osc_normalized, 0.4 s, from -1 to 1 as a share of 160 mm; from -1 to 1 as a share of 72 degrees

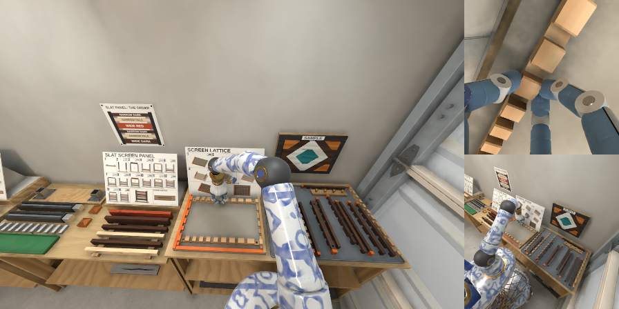R 547 238 45, -2 -3 -100, -100 0 2, 10, tips 0 -29 145, 5 1 147, -5 1 147. Base. Camera 27 154 748, 80 3 -60, 4 -100 0

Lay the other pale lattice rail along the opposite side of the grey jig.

[0.000, 0.000, 0.000, 0.000, 0.000, 0.000, 0.70, 0.000, -0.153, 0.038, 0.162, 0.097, 0.125, -0.159, 0.094, 0.122, 0.000, 0.000, 0.000]
